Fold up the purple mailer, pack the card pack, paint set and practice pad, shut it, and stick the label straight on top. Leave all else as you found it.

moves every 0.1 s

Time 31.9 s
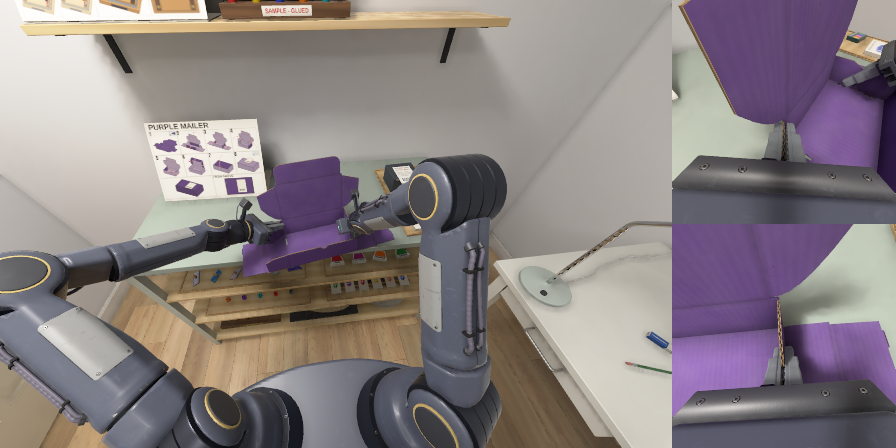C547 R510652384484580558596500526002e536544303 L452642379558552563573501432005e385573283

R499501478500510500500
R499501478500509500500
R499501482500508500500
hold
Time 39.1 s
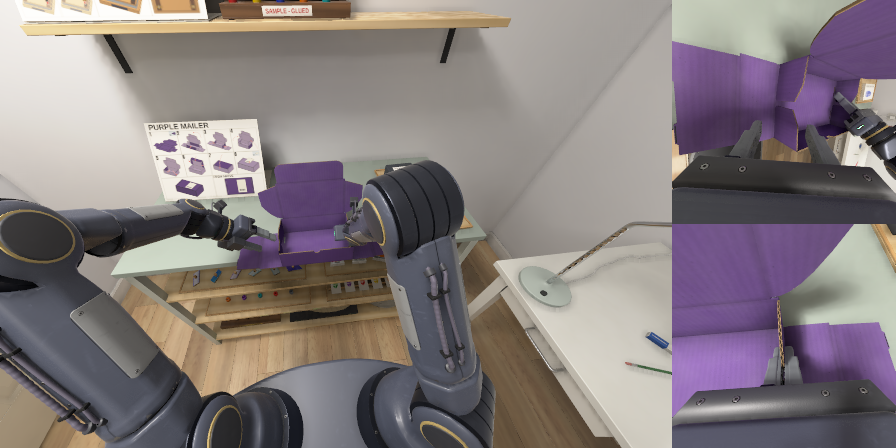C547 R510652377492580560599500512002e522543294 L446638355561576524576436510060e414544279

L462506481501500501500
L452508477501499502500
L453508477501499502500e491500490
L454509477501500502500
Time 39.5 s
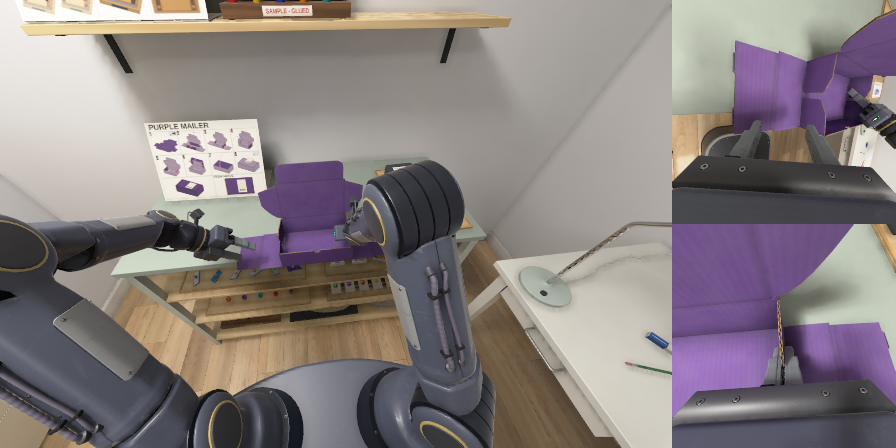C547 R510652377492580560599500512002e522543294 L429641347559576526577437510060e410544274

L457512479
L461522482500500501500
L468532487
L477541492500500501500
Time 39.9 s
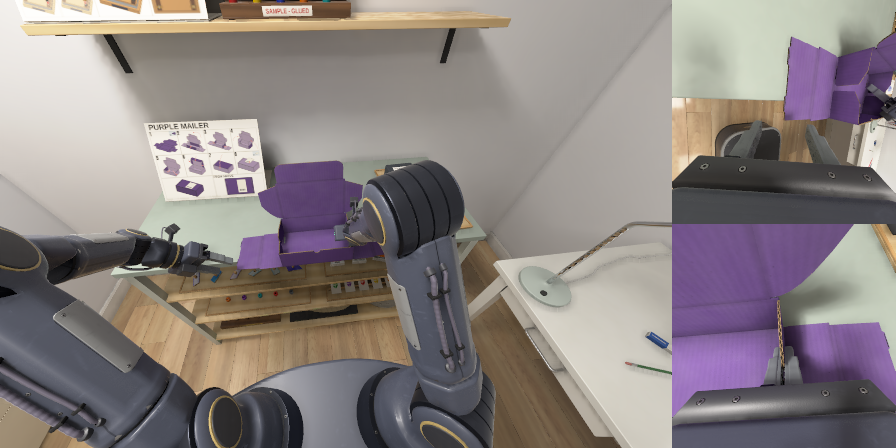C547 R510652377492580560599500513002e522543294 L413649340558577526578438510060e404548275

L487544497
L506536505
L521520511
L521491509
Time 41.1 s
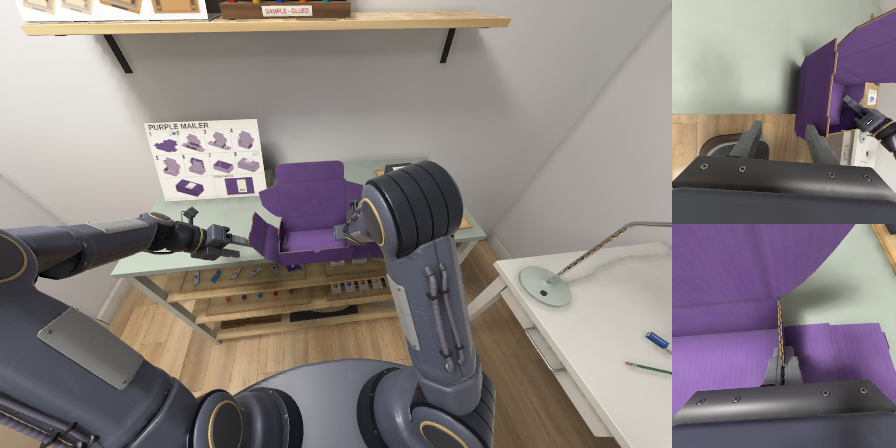C547 R511652377493580560599500512002e521543294 L431637348557575534577437509060e411542270

L545488522507494498500
L543498523508494500500
L542505523509493503500
L535511520508493511500
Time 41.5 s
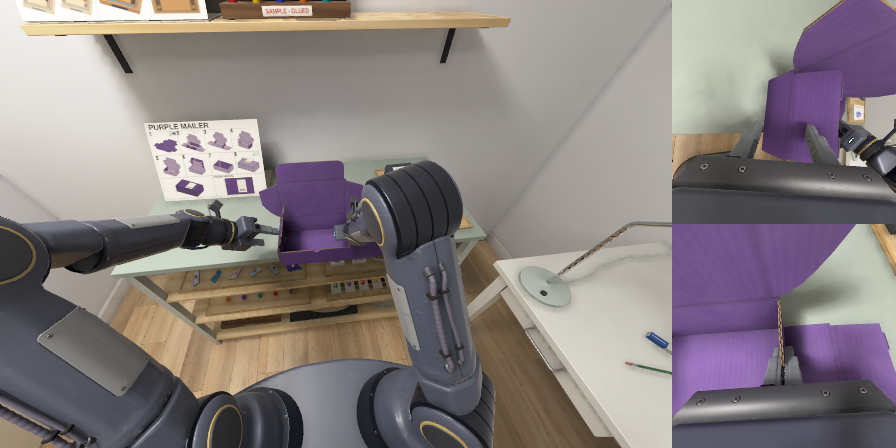C547 R511652377493580560599500511002e521543294 L451634359553570548576436509059e414541272

L526513517507493519500
L518512515506495524500
L510509512504496524500
L502509510503497526500
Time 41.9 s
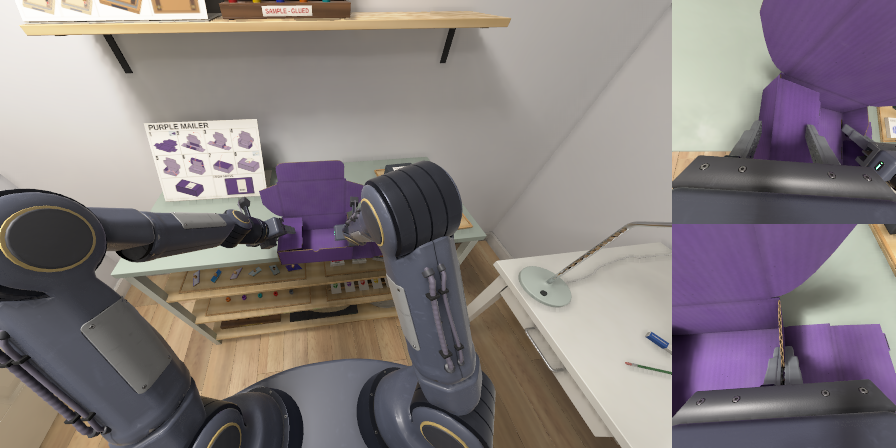C547 R511652377493580560599500511002e521543294 L458639365527578557591460511060e430538277

L497512509502498528500
L490516513502499527500
L484523520502499524500
L483522516501499516500
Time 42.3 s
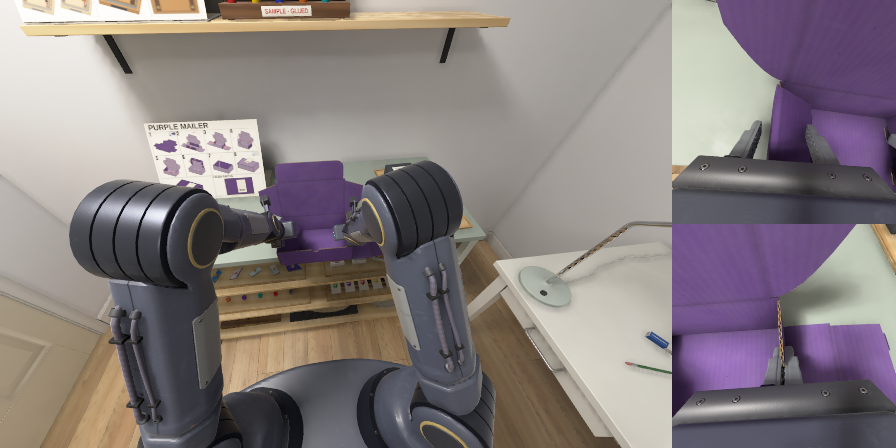C547 R510652377493580560599500512002e521543295 L455645371499580559599493512060e459540283

L490513509
hold
hold
L499499499500500500460
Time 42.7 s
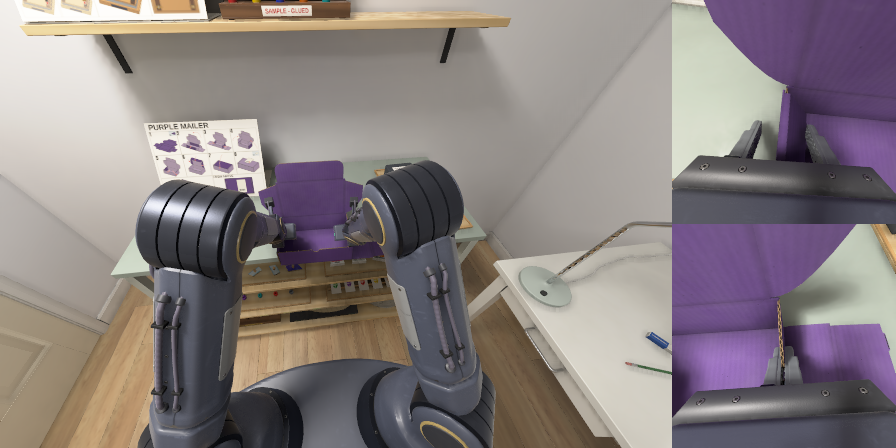C547 R510652377493580560599500512002e521543294 L453649373493580560599500512060e464543286

L498499500500501500460
L498499501500502500460
L498500501500502501500
hold
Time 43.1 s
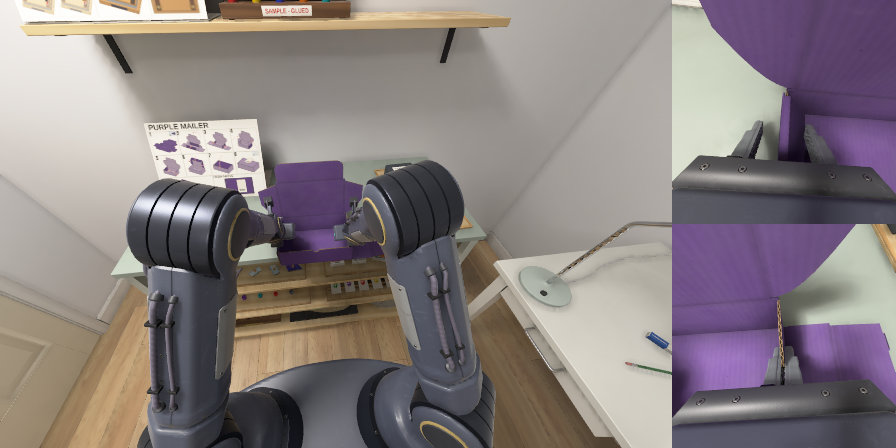C547 R510652377493580560599500512002e521543294 L453649373494580560600500510049e462543287

L499500499500500500460
L499498499501500500474
L497497499
L497495499
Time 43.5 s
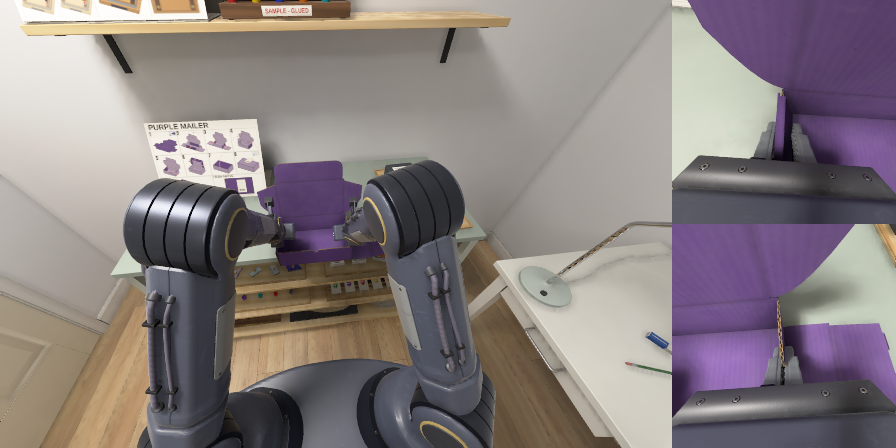C547 R510652377492580560599501513002e521543294 L453648373495580560600500509021e462543286

L497493499
hold
L501501499
L502509499
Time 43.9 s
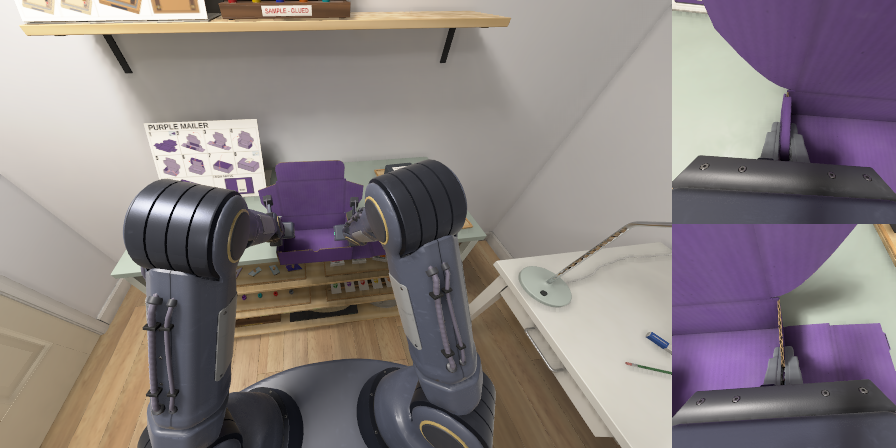C547 R510652377492580560599501512002e522543294 L453647373494580560600500510010e462542286

L502513498499500500497
L502513498499500500506
L502515497
L501516497
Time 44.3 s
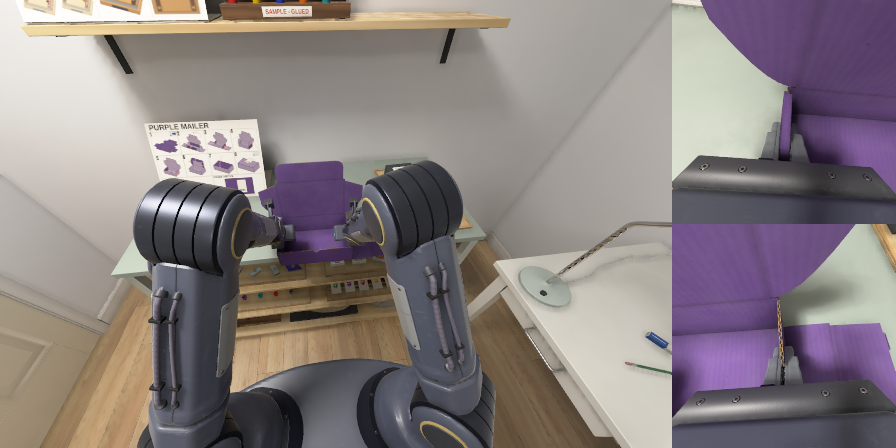C547 R510652377493580560599500512002e521543295 L453650374493579560599500511009e463544288

L502519497
L502521497
L502520498
L502517498
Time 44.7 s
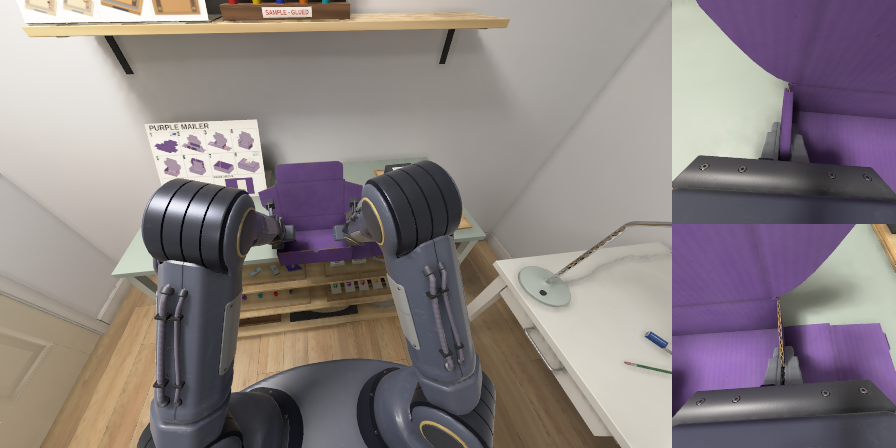C547 R510652378493580560599500512002e521543296 L453652374494582557599500511010e463545290

L501510500
L501504501
L501502501
hold
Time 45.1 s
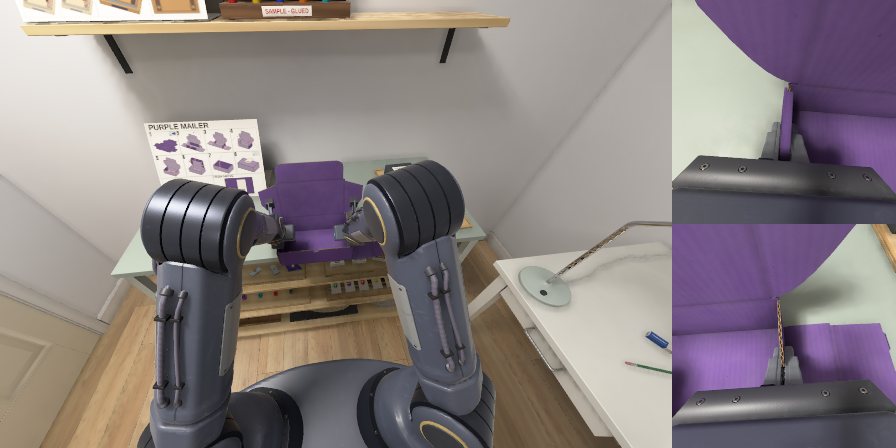C547 R510652377493580560599500512002e521543295 L453651373494582557599500511010e463544289

hold
hold
R500499499500500500500
hold
L502503501504501500500
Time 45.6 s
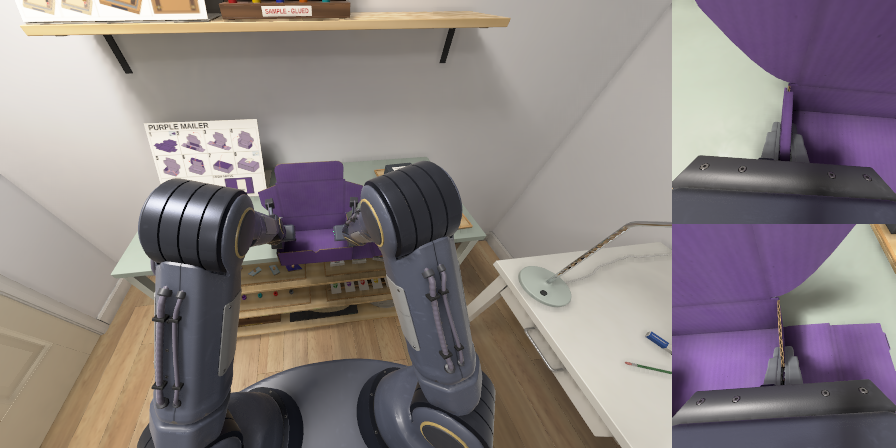C547 R510652377493580560599500512002e521543294 L453651373494582557599500510009e463544289

hold
R500500500500500500540 L501503501
R500500500500500500540
R500500500500500500540
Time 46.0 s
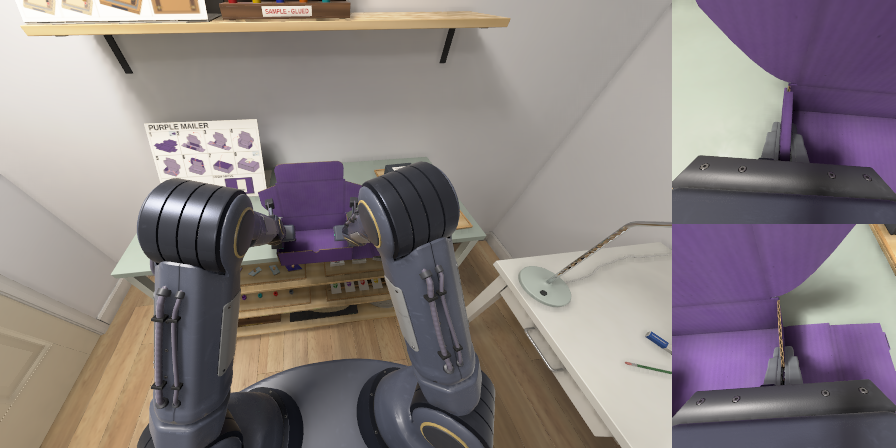C547 R510652377493579560599500512002e520543294 L453651373494581558599500510009e463544289

R500500500499500500540
R500500499499499500540
R500499500500499500531
R500500499
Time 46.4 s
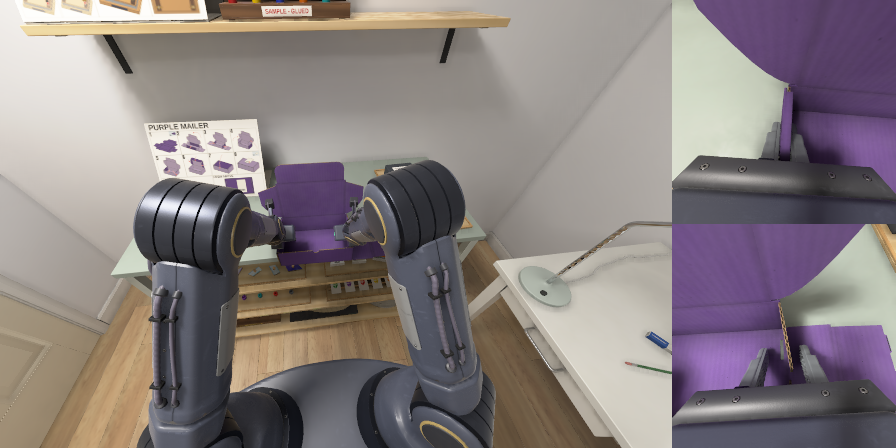C547 R510652377493580560599500512048e521543295 L453651373494581558600500510009e462544289

hold
hold
hold
R500492496
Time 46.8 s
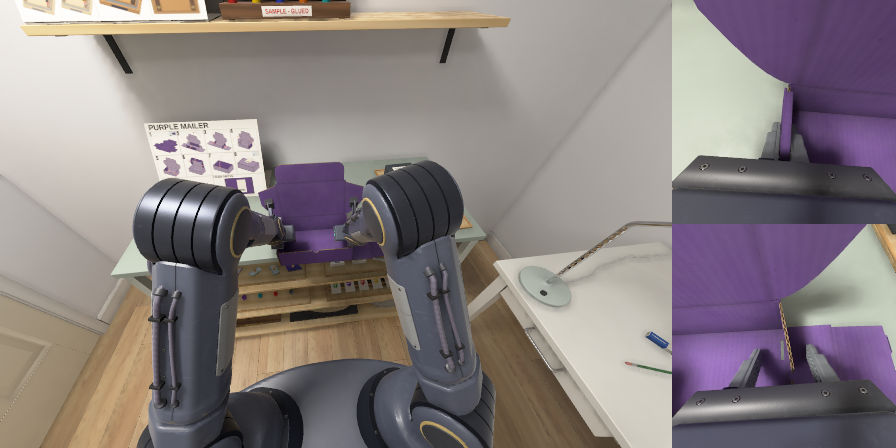C547 R510652377493580560599500512060e521543295 L453651373495581558600500510009e462544289

R501473487500501500500
R504460479498502502500
R511462478495501507500
R517473483491500511500
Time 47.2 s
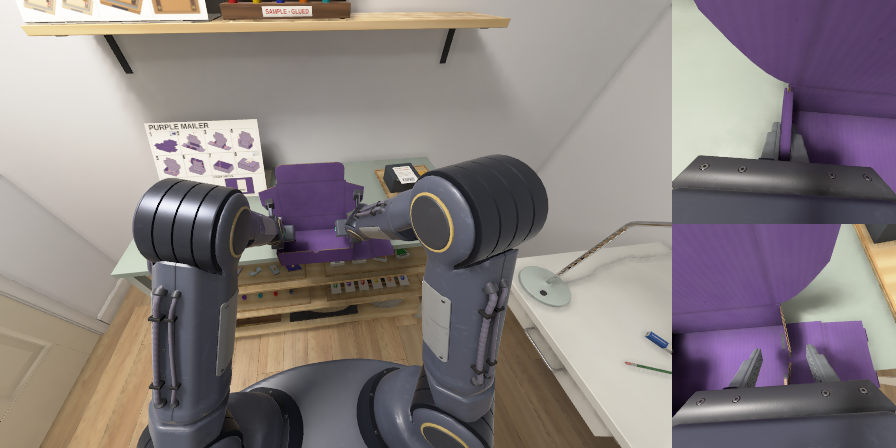C547 R511641371492581558599502511060e537535286 L453651373495581558600500509009e462544289

R521485489489499514500e577500500
R521492492488498515500e564507501
R522496492488497516500e552509500
R526497491487497517500e544510499
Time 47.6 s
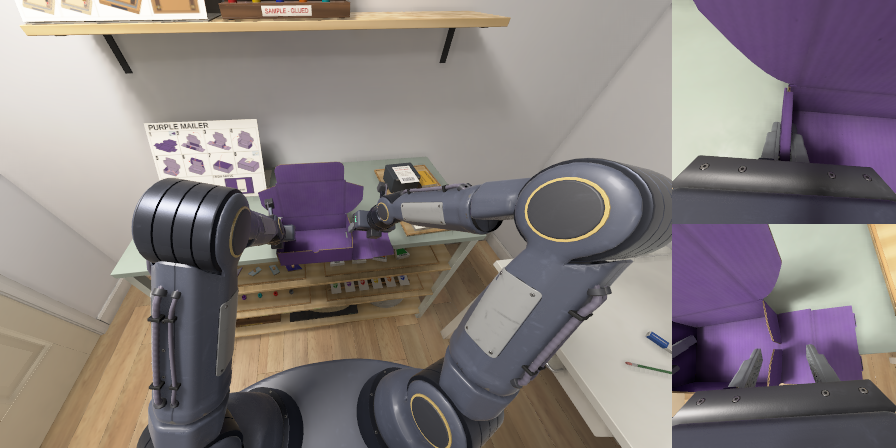C547 R519635367475586545597523510060e564536286 L453651373495581558600500509009e461544289

R532499489486496518500e538510499
R539506487487495516500e533512500
R546512485489495515500
R549516484490495513500
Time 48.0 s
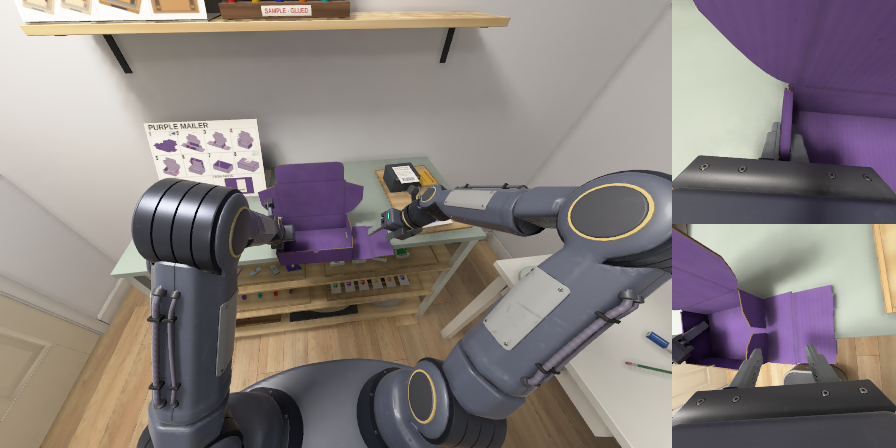C547 R536637361450583525587549509060e578541286 L453651373495581558600500509009e461544289

R550518484491495512500
R547526486493496509500
R540534489495497505500
R531544494497499502500
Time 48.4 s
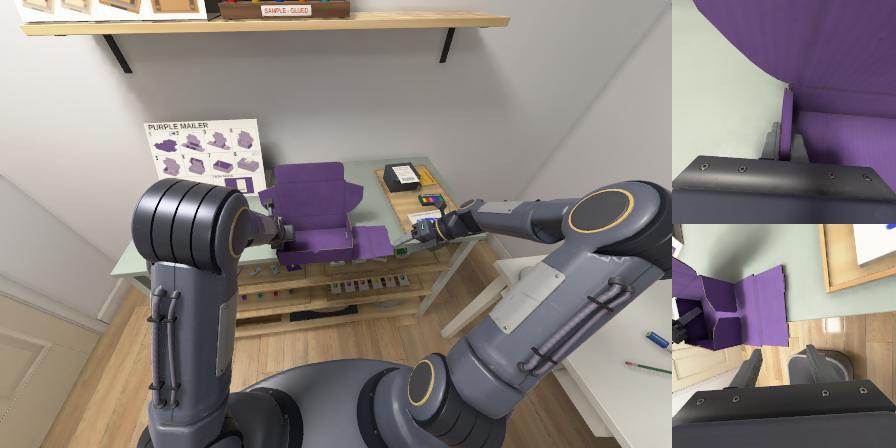C547 R555647356438577514579561508060e587548291 L453651373495581558600500509009e461544289

R519547498
R497541502
R479525505
R478495505
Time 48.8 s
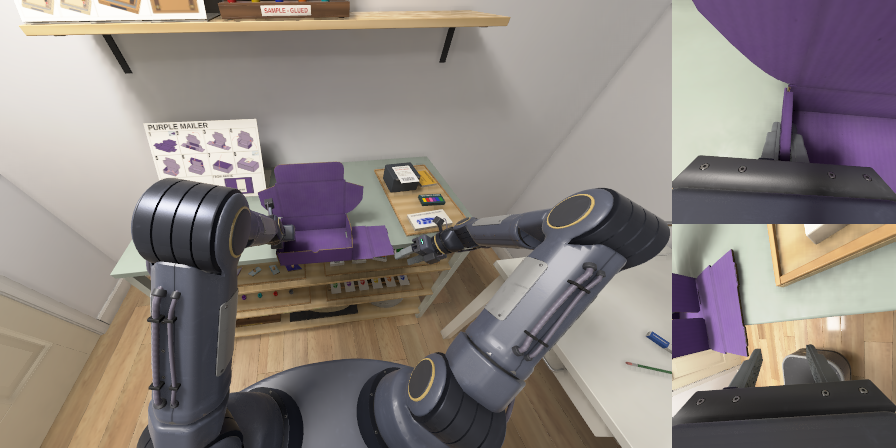C547 R556663357438577513578562508060e592557300 L452651373494581558600500509009e461544288

R487467503
R486453501
R478454500501500500500
R470457503502501501500
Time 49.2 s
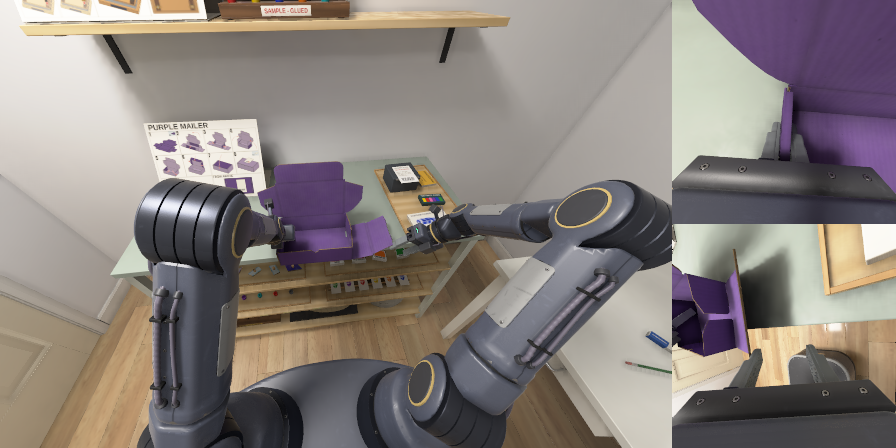C547 R550649358438577514579561508060e586549293 L452651373494581558599500510009e462544289

R465462505504503501500
R460468508505504502500
R456474509506505503500
R453481511507506504500
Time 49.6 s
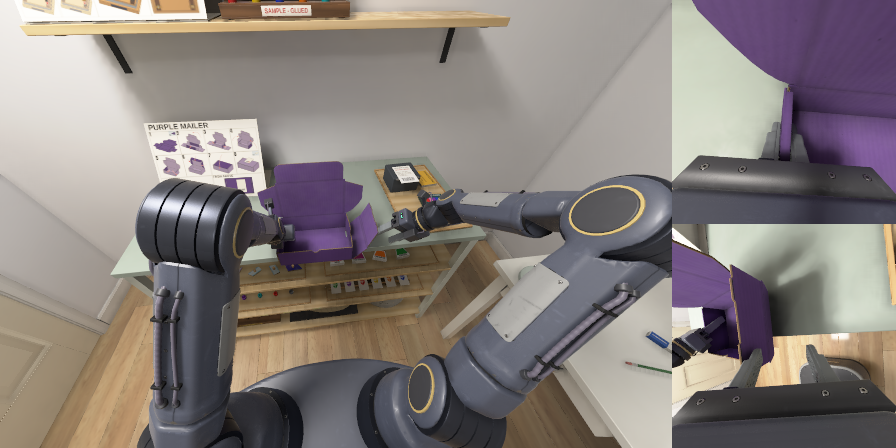C547 R537636361437575520578563508060e581543288 L452651373494581558599500510009e462544289

R453489511507506503500
R451498513508507502500
R454506513509507499500
R465511511509507492500
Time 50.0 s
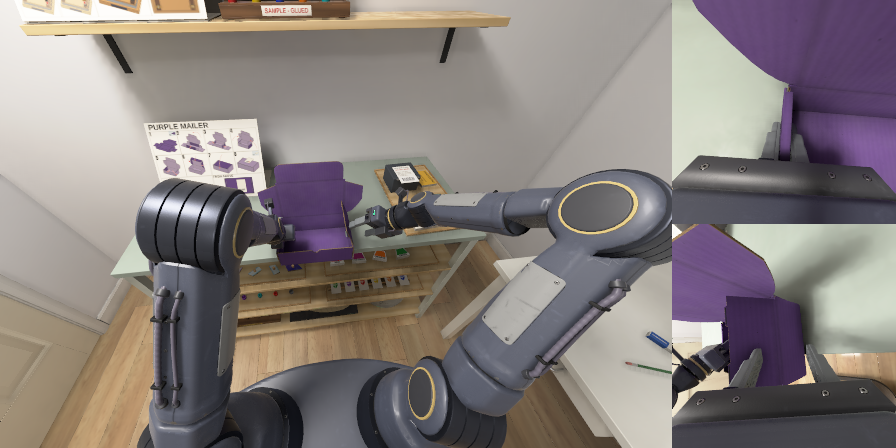C547 R518633366437570533576565508060e578543291 L452651373494581558599500510009e462544289

R473511509509506486500
R481509509509505483500
R488509508509503481500
R494507508508503480500
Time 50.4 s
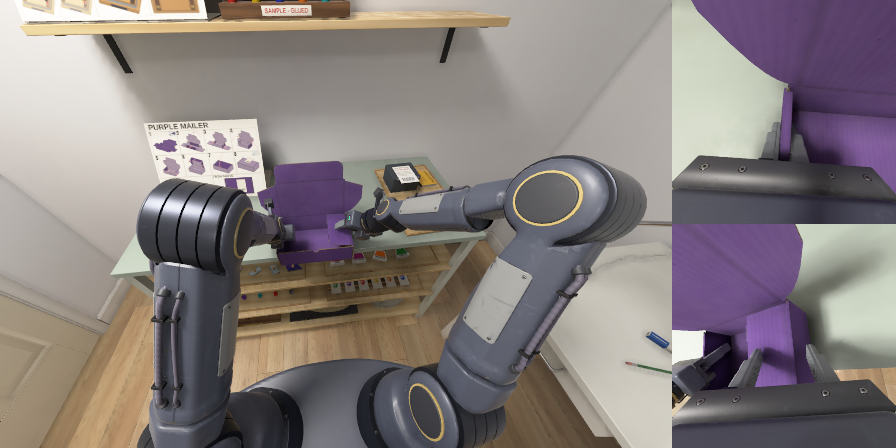C547 R507638370456576548589545509060e562539294 L452651373494581558599500511009e462544289

R498508507507503478500e431489492
R502511509507502477500e423496491
R506515514507501476500e420505494
R510521522507501479500
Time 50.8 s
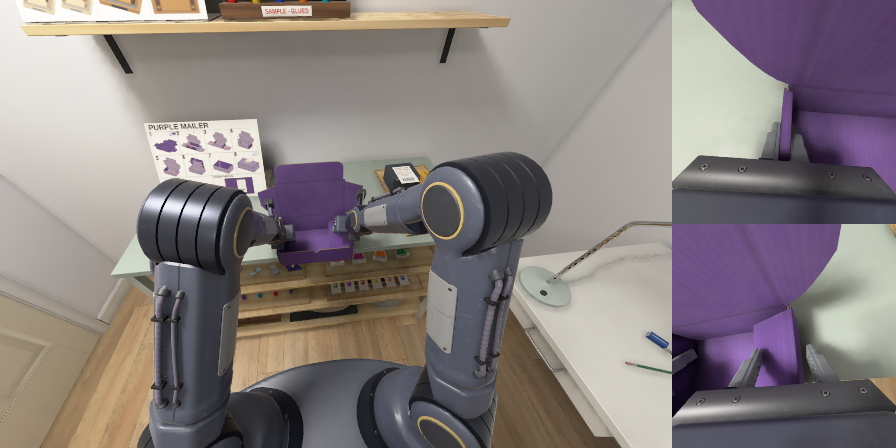C547 R507642373478580555598519510060e533538291 L453651373494581558599500511009e463544289

R511523523505501484500
R509516515502501491500
R504505505
hold
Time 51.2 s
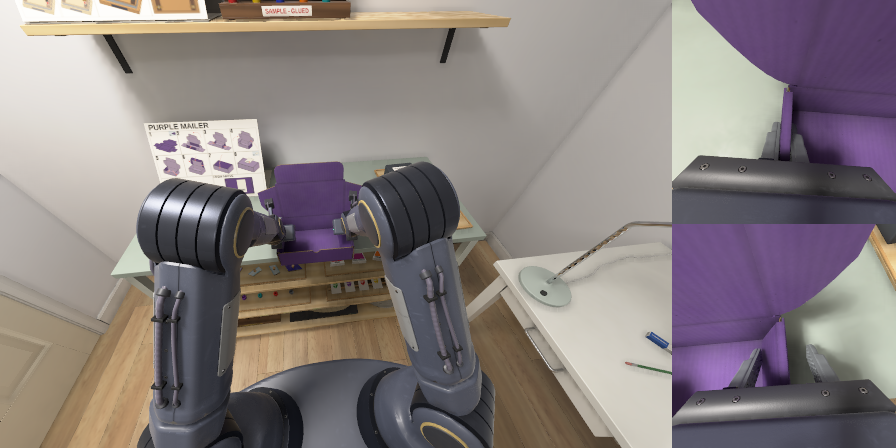C547 R510649380494580560599500510060e520543294 L453651373494581558599500510009e463544289

hold
R501500500500500500460
R501500500500500500460
R501500500500500500460
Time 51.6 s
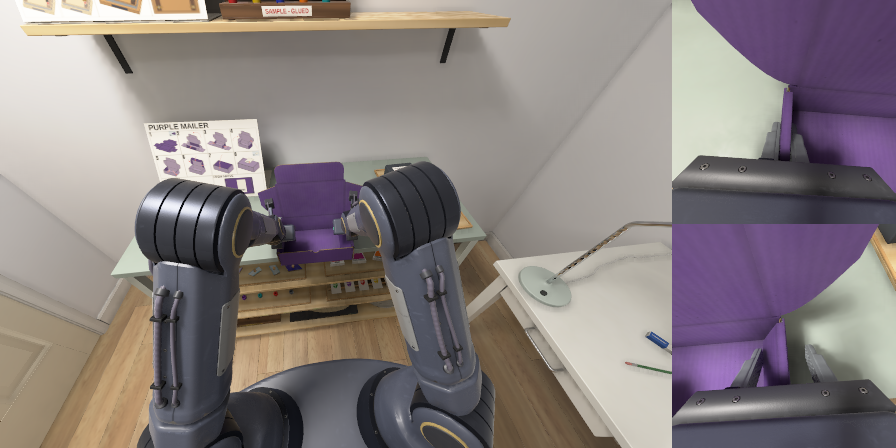C547 R510649380494580560599500510050e520543294 L453651373494581558600500510009e462544289

R501500500500500500460
R501499500500500500466
hold
R505498500
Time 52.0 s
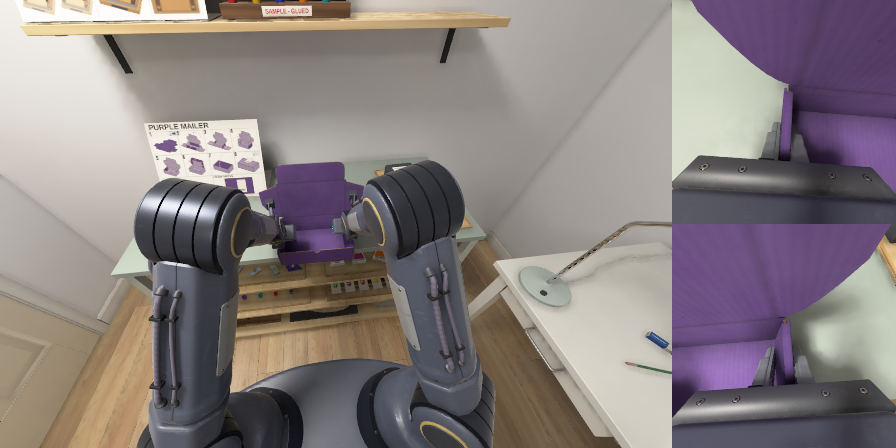C547 R509648381492580560599502510018e521543294 L453651374495581558600500510009e462544289

R504496500
R501494499
hold
R499502499
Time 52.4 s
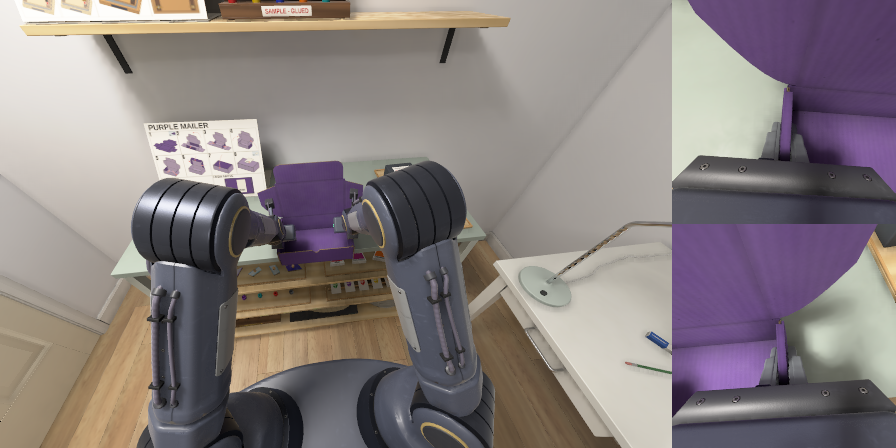C547 R510647381494580560599500510010e521542293 L453651373495581559600499510009e461544289

R498510499
R498513498
R499513497
R498515497
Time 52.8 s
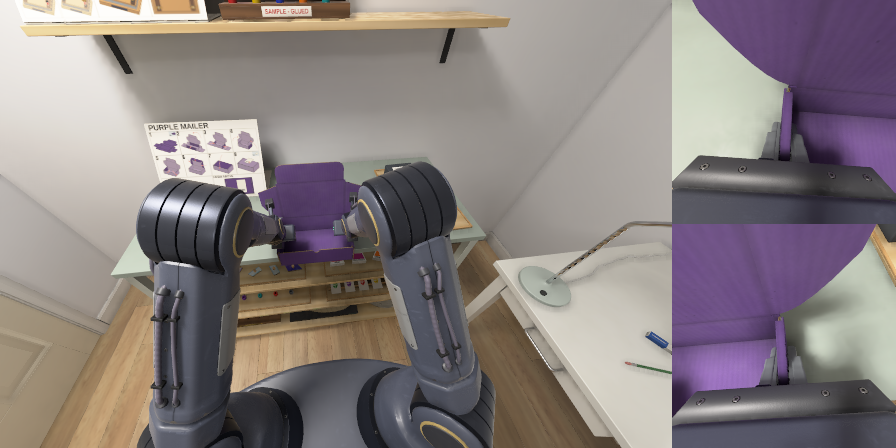C547 R510650381494580560599500510010e520544295 L453651374494581558599500510009e462544289

R498516497
R498518497
R498521497
hold
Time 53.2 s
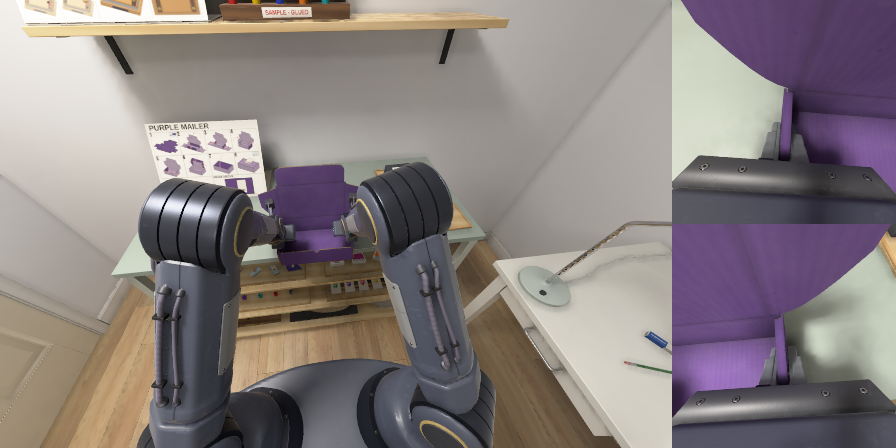C547 R510652381494581559599500510010e519545297 L453652374494581558599500510009e462544290

R498518498 L501503500
R498508499 L501501500
R498499500 L501498500
R498497501
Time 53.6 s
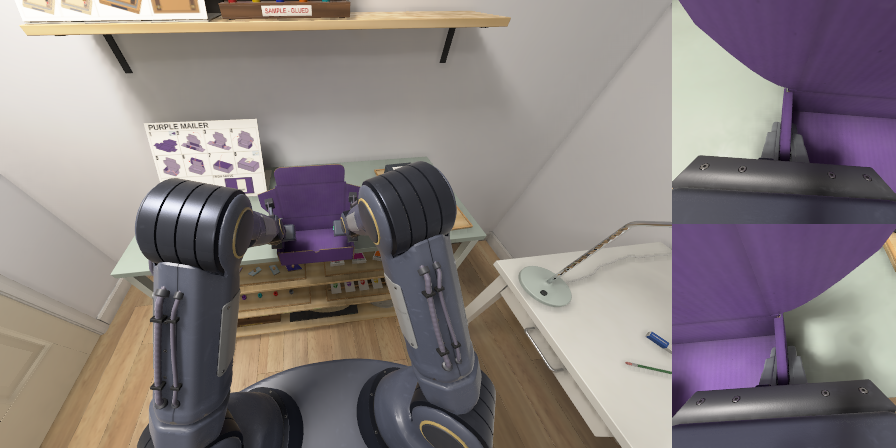C547 R510651380494582557599500510010e520544296 L453651373494581559599500510010e462544288

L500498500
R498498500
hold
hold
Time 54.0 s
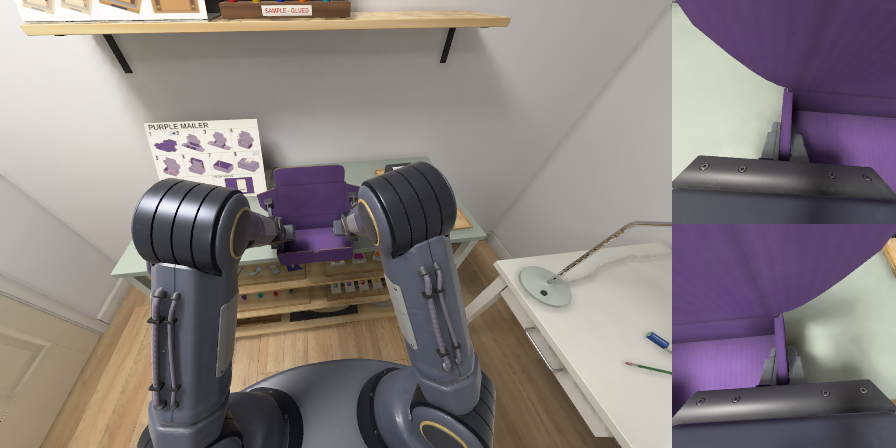C547 R510651380494581559599500510009e520544295 L453650373494580560599500510009e462544288

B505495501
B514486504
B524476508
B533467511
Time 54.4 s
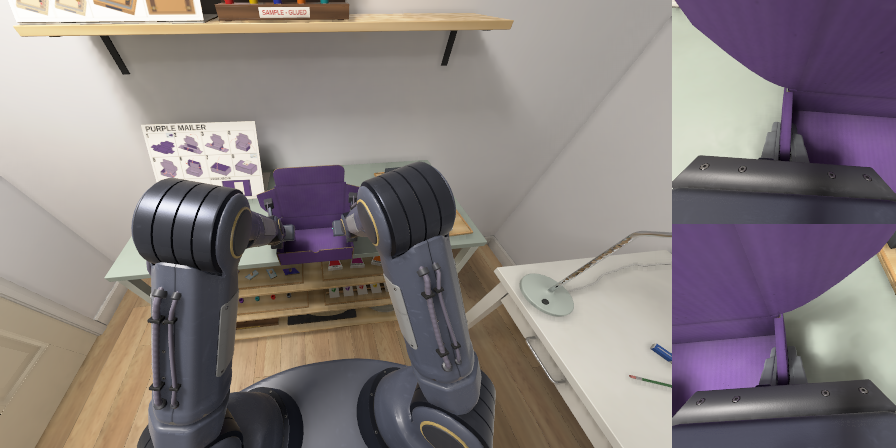C547 R510651381494580559599500510010e519544294 L453650374494580559599500510009e461544287

B539461513
R501501501501500500500 B544456514
B546455515
B547454515
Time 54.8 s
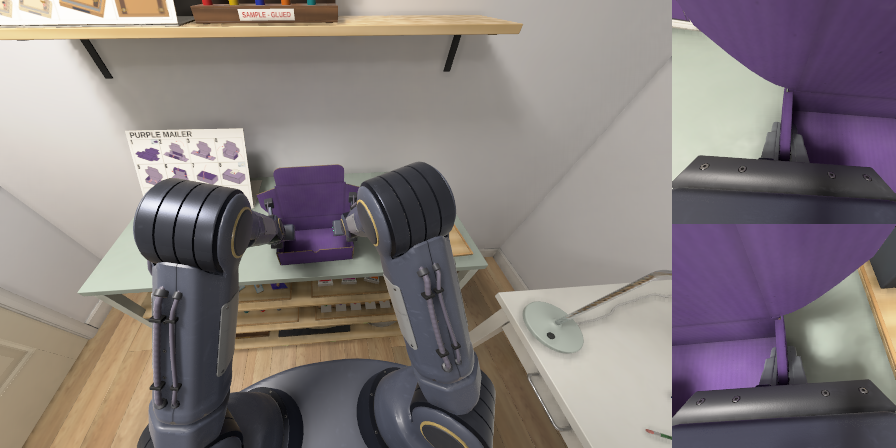C547 R510650380494580559599500510009e518544292 L452651373494581558599500510009e460544286

B543458514
B538463512
B530470510
B520479507
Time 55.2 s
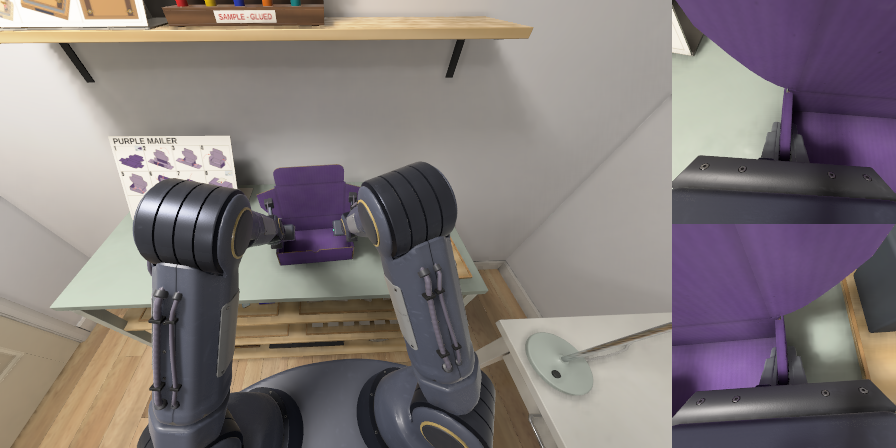C547 R509651380494580559599500510009e519544293 L452651373494581558599500510009e461544286

B510489504
hold
hold
R498501499
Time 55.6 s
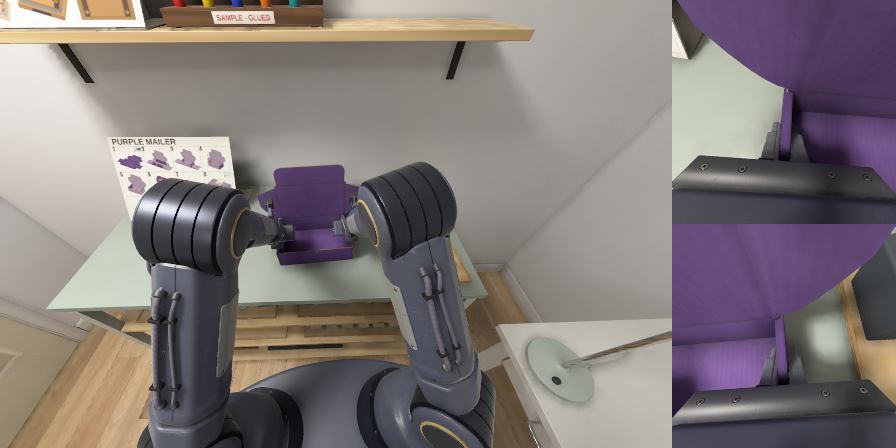C547 R510650380494580560599500510009e520544295 L453651373494580559599500510009e462544288

hold
hold
hold
R500499499500500500500 L500499499500500500500
hold
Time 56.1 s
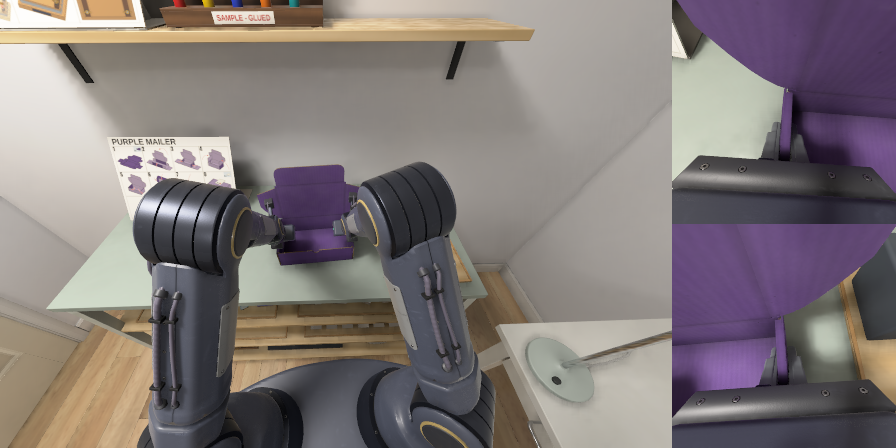C547 R510651380494580559599500510009e520544295 L453651373494581559599500510009e462544288

hold
hold
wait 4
R500499499500500500540 L500499499500500500510
R500499499500500500540 L500499499500500500504
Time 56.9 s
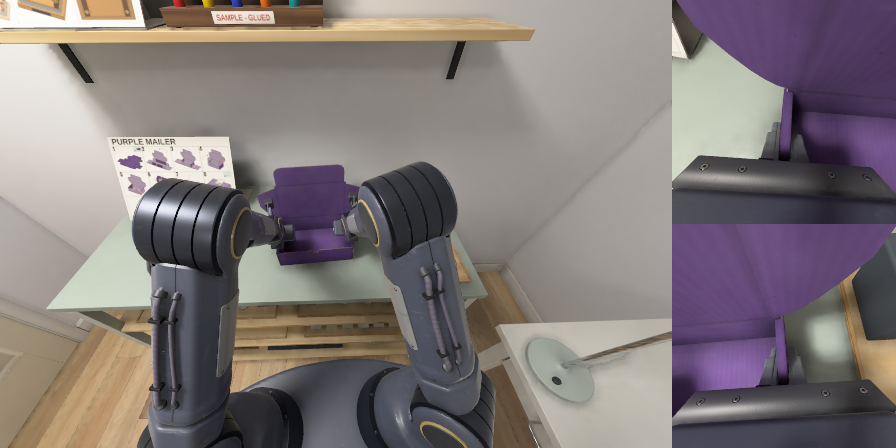C547 R510650380494580559599500511009e520544294 L453651373494581559599500510009e462544288

R500499499500500500540
R500500499500500500540
R500500499500500500540
R501500499500500500540
